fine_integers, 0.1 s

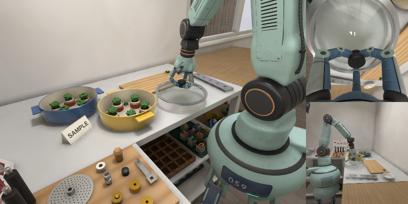R -176 -342 79, -6 -17 -98, -37 -91 18, 17, tips 0 -20 131, 14 6 133, -14 6 133. Base. Camera 481 -28 395, -71 -52 -48, -57 82 -4
-17648,-34204,7878,29106,-5647,-417,1734,0,-1982,13125,1403,626,13319,-1369,569,13300,0,0,0

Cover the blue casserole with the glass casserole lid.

-15912,-36128,12663,29241,-4872,-351,234,0,-1921,13112,822,508,12960,-732,398,12925,1,3,-1
